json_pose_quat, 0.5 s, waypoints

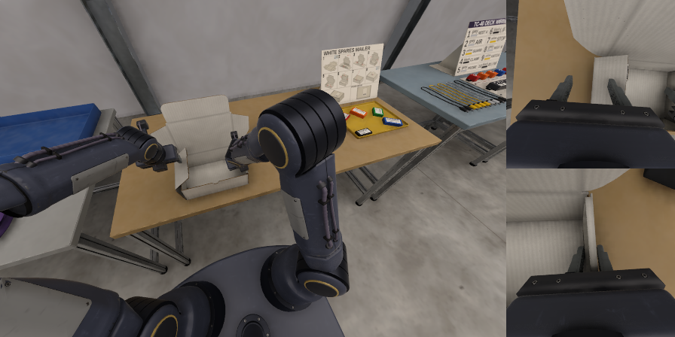R 507 -125 23, 48 -16 -86, -1 -99 17, 24. L 513 148 127, 50 0 -87, -1 -100 0, 67. Base. Head -18 52. Camera 42 -22 598, 59 -19 -79, -31 -95 0
{"right": {"position": [0.507, -0.125, 0.023], "rotation": [0.085, 0.965, 0.016, 0.248], "gripper": 0.024}, "left": {"position": [0.513, 0.148, 0.127], "rotation": [0.001, 0.966, -0.004, 0.259], "gripper": 0.067}, "base": [0.000, 0.000, 0.000], "head": [-0.315, 0.907]}

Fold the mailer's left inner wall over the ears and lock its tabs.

{"right": {"position": [0.508, -0.127, 0.016], "rotation": [0.086, 0.962, 0.015, 0.257]}, "left": {"position": [0.513, 0.114, 0.091], "rotation": [0.003, 0.966, -0.008, 0.259]}}
